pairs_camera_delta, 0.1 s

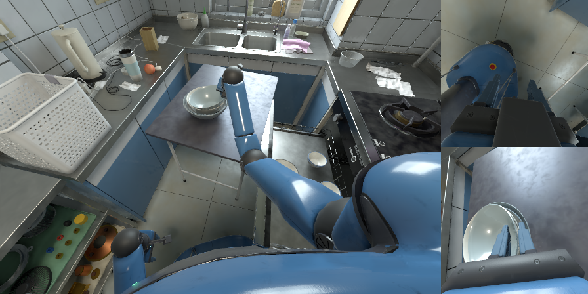R 25 -269 807, -9 -7 99, 93 34 11, 21. L -266 403 637, 0 59 81, 0 -81 59, 60. Base. Head -15 53. Camera 947, 0 -60 -80

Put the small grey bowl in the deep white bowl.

R: position x=+1 y=-16 z=-10 | L: position x=+0 y=+0 z=+0 | base forward=+0 left=+0 turn_left=+0.0
